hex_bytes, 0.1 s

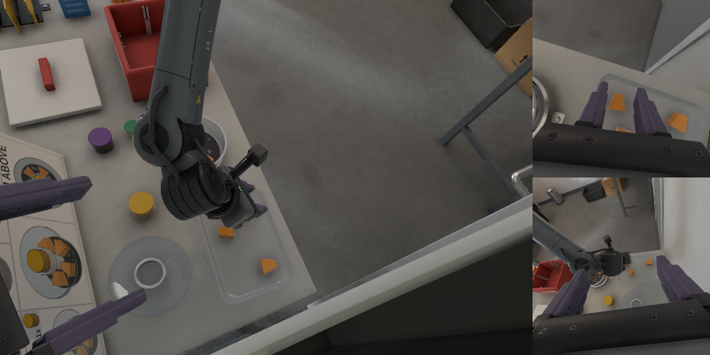R -90 304 82, 65 55 52, 53 17 -83, 94. L 75 626 268, 49 82 30, 51 0 -86, 38. Camera 1497, 14 88 45, 99 -16 0

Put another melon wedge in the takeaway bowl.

8008008008008008000007D6806846800800800983
